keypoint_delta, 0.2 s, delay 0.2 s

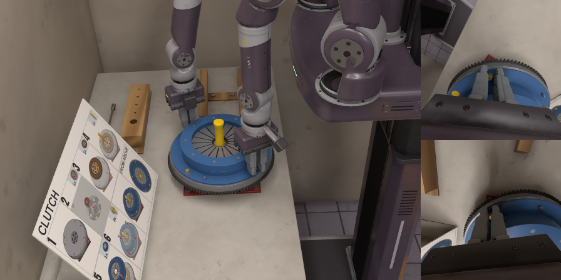R -115 934 1171, 0 100 0, 93 0 38, 9. L 60 935 987, 0 100 0, -91 0 -42, 16. Base. Camera 1023, -4 65 76, 100 6 0

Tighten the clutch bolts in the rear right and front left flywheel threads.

R496500497501500478502499525 L505501505519499481479499518 B500500500
